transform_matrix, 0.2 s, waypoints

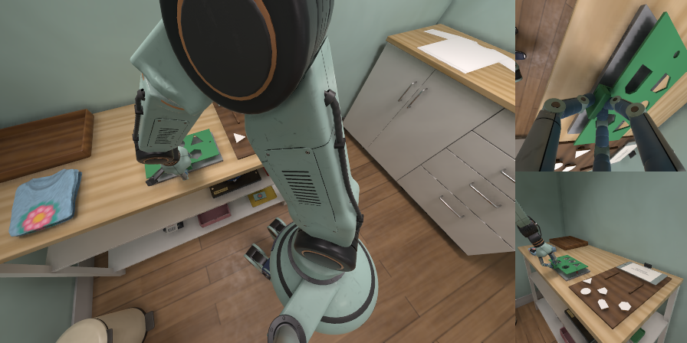R 453 90 61, 36 -16 -92, 84 -38 40, 6, tips 0 -18 146, 5 5 146, -5 5 146. Base. Camera 22 160 592, 35 -38 -86, -74 -67 0
matrix: 0.410 0.837 0.363 0.453 0.912 -0.376 -0.165 0.090 -0.002 0.398 -0.917 0.061; gripper: 0.006; thumb: 0.000 -0.018 0.146; index: 0.005 0.005 0.146; middle: -0.005 0.005 0.146
base: 0.000 0.000 0.000

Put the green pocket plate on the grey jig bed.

matrix: 0.410 0.835 0.367 0.453 0.912 -0.375 -0.166 0.090 -0.001 0.403 -0.915 0.058; gripper: 0.030; thumb: 0.000 0.009 0.129; index: -0.025 -0.014 0.115; middle: 0.026 -0.015 0.115
